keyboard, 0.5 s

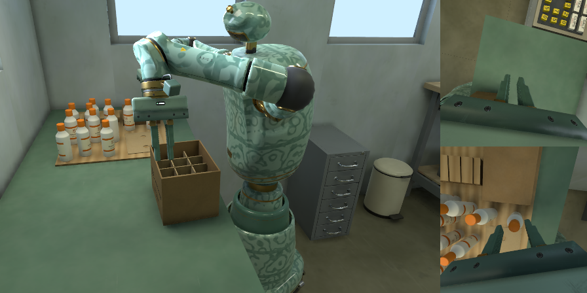R -301 446 1461, -14 97 20, 82 0 57, 46. L -107 323 632, 10 94 -33, -97 1 -25, 16. Base. Camera 617, 2 43 90, 100 -4 0

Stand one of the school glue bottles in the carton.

R> d1 f22
